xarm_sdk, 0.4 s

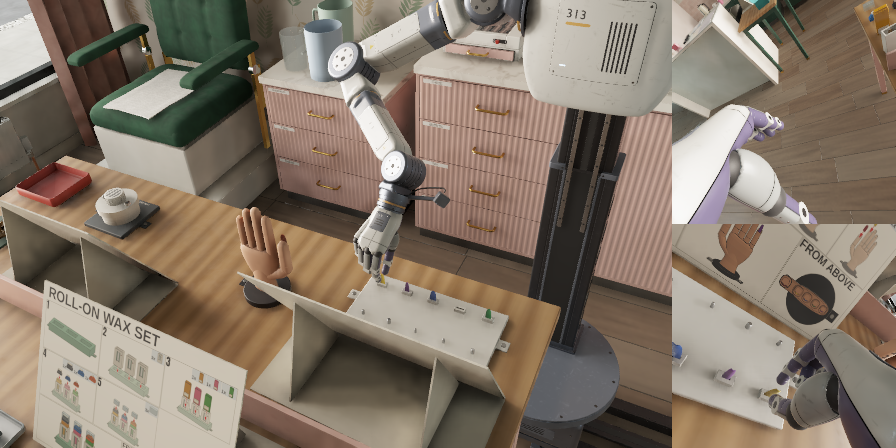R 468 -292 45, 8 0 -100, 99 -12 7, 4, tips 14 33 124, 16 61 125, 6 44 74, -10 41 66, -21 39 60. L 450 250 431, 0 0 -100, -94 -34 0, 96, tips 15 12 123, 21 -106 124, 4 -106 125, -13 -107 122, -28 -104 102. Base. Camera 1269 137 913, -65 -43 -62, -50 86 -8
right.set_servo_cartesian([468.5, -292.3, 45.0, 175.7, -0.6, 82.9])
right.set_gripper_position(36)
right.move_thumb(14.5, 33.1, 124.0)
right.move_index(15.7, 60.7, 125.2)
right.move_middle(6.4, 43.8, 74.0)
right.move_ring(-9.6, 40.5, 65.8)
right.move_little(-21.4, 38.8, 60.0)
left.set_servo_cartesian([449.8, 250.1, 430.6, -180.0, 0.1, -69.9])
left.set_gripper_position(850)
left.move_thumb(15.0, 12.0, 123.1)
left.move_index(21.1, -105.6, 124.2)
left.move_middle(4.0, -106.2, 125.3)
left.move_ring(-12.6, -106.9, 121.5)
left.move_little(-28.2, -104.4, 102.2)
base.move(0.0, 0.0, 0.0)

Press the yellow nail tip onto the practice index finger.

right.set_servo_cartesian([467.8, -291.7, 44.0, 175.7, -0.6, 82.4])
right.set_gripper_position(0)
right.move_thumb(14.5, 37.1, 124.0)
right.move_index(15.7, 56.7, 125.2)
right.move_middle(6.3, 43.8, 73.8)
right.move_little(-21.0, 39.2, 59.7)
left.set_servo_cartesian([449.8, 250.1, 430.5, -180.0, 0.1, -69.9])
base.move(0.0, -0.1, 0.0)
